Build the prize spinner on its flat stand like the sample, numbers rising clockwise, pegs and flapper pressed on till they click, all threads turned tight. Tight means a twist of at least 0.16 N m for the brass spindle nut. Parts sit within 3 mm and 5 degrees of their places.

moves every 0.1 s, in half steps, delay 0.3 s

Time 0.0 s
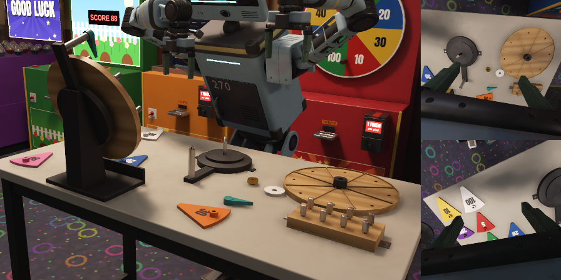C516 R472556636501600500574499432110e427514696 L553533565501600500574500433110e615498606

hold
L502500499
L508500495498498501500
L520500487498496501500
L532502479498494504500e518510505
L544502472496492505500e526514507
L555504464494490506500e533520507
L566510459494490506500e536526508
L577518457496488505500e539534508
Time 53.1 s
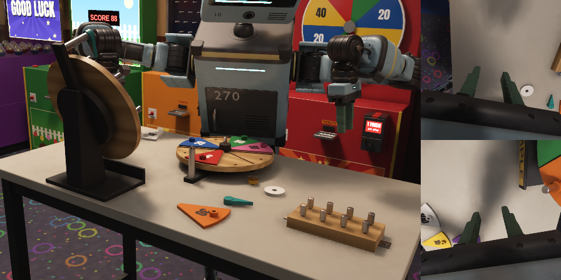C516 R423579583500600500453500412041e390532651 L592576540510599493436500423040e649542585

B501524463
B501527458
B501530454
B501533451
B502535448
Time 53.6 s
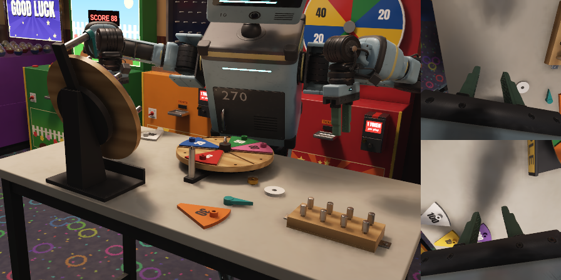C516 R424579592500600500445500417041e398532663 L587576533509599492429500429040e649542572

B502536445
B502536444
B502537444
B502536445
B501535447
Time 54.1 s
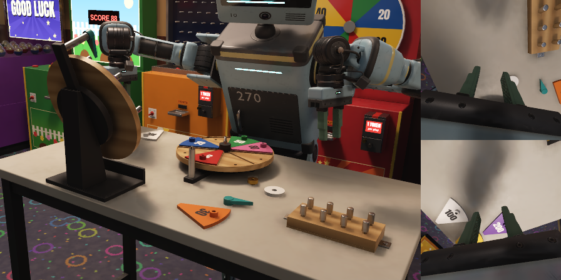C516 R427579612500600500428500431041e415532684 L575577519507599490416501446040e644542547

B501533450
B501531453
B501528457
B501525462
B501521468
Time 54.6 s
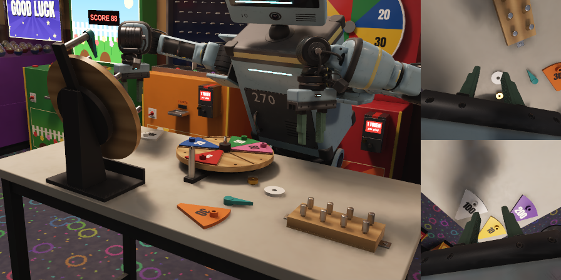C516 R435579629500600500416500447041e438532703 L561577508505599489407501464040e634542522

B501517474
B500512481
B500508488
hold
hold
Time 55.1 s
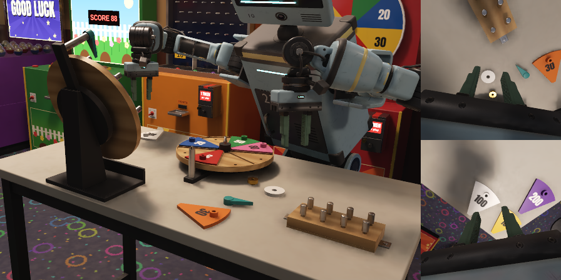C516 R441579639500600500409500458041e455532713 L551577503503599489403501476040e624542506

hold
hold
hold
R509514499 L485510491
R516532499 L462522482503500501500
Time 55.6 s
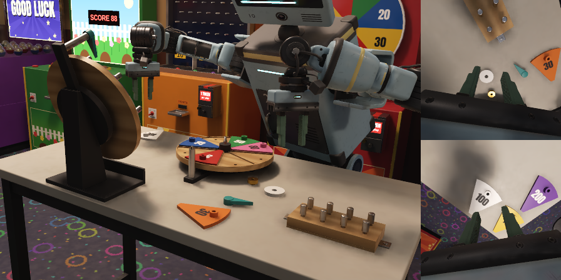C516 R442579640500600500409500459041e458532714 L549577503503599488403501478040e622542504

R513558501 L439536473506500501500
R506578501 L424544464506500501500
R500580500 L412550457506500501500
R500570500 L406554454507500503500
R502550499 L406556454507500503500e407514518
